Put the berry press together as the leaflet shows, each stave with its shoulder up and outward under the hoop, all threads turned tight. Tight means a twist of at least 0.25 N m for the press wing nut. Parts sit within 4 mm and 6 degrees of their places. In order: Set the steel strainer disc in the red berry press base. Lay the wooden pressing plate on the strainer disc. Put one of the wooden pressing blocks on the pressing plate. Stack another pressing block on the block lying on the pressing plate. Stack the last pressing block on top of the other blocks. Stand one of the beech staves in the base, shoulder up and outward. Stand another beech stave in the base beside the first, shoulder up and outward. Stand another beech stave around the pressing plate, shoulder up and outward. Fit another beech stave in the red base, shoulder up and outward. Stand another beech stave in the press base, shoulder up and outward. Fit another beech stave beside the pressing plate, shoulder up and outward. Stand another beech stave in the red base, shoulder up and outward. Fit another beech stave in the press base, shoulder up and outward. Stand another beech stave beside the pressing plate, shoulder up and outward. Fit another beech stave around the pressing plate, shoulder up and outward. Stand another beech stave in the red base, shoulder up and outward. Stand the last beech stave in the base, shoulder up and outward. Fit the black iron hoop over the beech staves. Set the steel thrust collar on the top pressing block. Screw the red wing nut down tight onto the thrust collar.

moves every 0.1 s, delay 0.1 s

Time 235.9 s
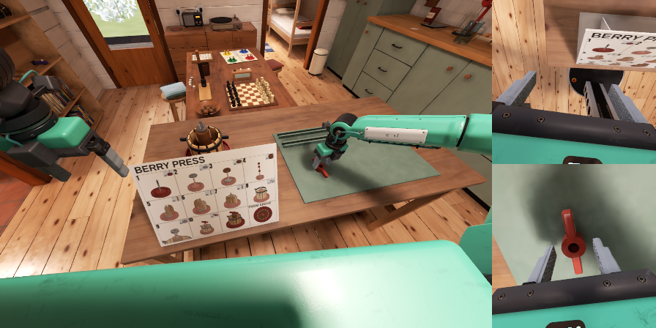C552 R586652363500600499596500529056e644555302 L423577300500600500600500509110e345547257

R500509499
R500505499500500500460
R500501499500500500460
R500499499500500500460
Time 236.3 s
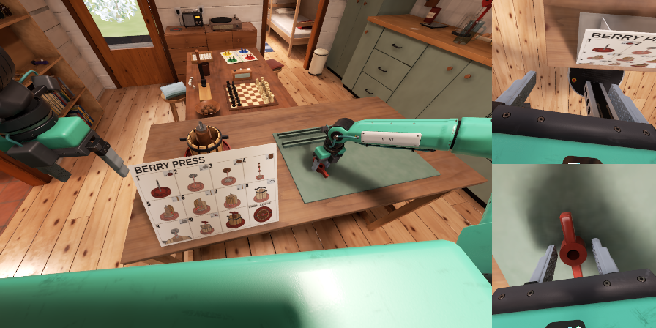C552 R586655363500600499596501529037e644557303 L423577300500600500600500509110e345547257

R501499499500500500490
R499498499500500500490
R493492499500500499490
R485485500e493491508
R472478501e490488512
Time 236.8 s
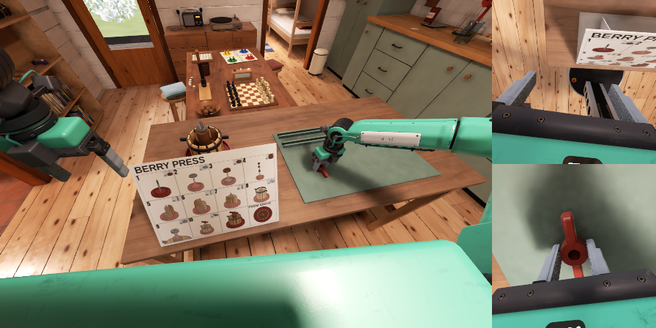C552 R584654362500600499596500529037e642555304 L423577300500600500600500509110e344547257

R461473501500499501500e482489519
R451469502
R446467503501498500500
R443465504501497500500
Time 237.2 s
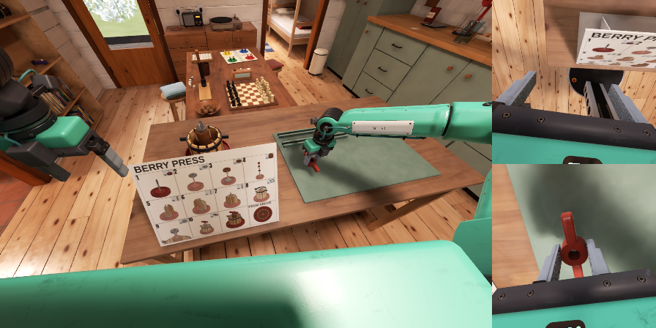C552 R570644363500600499595500530037e637551310 L423576300500600500600500509110e345547257

R444467504e465484528
R444467504500498501500e462483527
R443467504501497501500e461484525
R443468503501496500500e458487524
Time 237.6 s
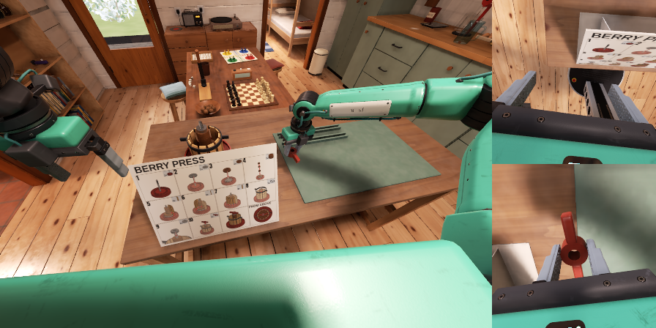C552 R546631365500600500594500533037e623544321 L423577300500600500600500509110e345547257

R443468503501496500500e456486522
R443469502500497501500e454487520
R443470503500497501500e452488518
R443471502500496500500e450489516
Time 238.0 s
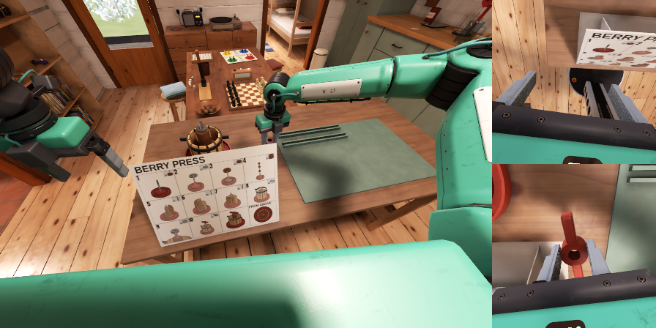C552 R522618366500600501592500538037e605538330 L423577300500600500600500509110e345547256

R442471502500496500500e449490513
R442473501500496500500e447493511
R442474501499495500500e445494508
R441476500500495501500e444494505
